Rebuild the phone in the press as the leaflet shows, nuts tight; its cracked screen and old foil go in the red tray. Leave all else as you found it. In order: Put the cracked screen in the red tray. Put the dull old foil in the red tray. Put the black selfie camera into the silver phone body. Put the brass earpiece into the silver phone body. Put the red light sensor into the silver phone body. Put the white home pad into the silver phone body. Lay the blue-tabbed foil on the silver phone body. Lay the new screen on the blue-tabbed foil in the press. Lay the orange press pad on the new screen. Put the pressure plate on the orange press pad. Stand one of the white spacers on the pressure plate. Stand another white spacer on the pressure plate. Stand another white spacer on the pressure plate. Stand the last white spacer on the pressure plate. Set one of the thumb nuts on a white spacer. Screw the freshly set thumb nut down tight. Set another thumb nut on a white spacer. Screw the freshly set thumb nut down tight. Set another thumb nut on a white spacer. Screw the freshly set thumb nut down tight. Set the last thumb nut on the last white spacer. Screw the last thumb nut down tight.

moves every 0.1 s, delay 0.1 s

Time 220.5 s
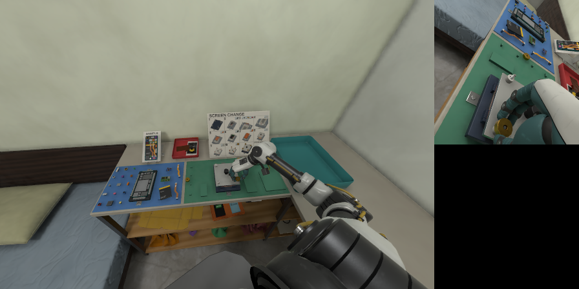C541 R528659362500600500400500507017t515532624i524563625m506563625r490540563l479539557e589604293 E468540

R499498500501524500500t503523491i498489496m500488495r500500497l500500498
R499498500501524500500
R499498500500524500500t504522492i498490497m500489495r500500497l500500498
R499498500500524500500t504524491i497489497m500487495l500501498
R499498500500525500500t505527489i497487496m500486494r500501497l500501498
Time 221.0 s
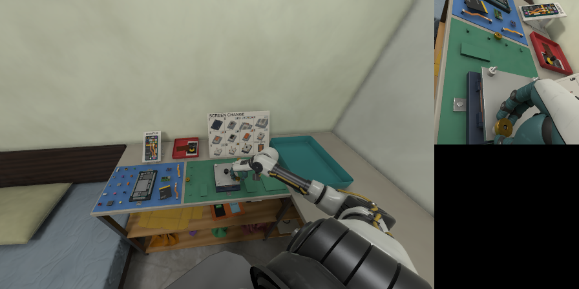C541 R528659362500600500412500547016t514532624i525563625m506563625r490540560l479540554e595601287 E468540

R499498500500525500500t505529488i497485495m500485493l500501498
R499498500500525500500t505528489i498486495
R499498500500525500500t506527489m499486494r499501499l500501499
R500498500500525499500t508526490i497488496
R500498500500525499500t509524491i497489496m498487494r499502499
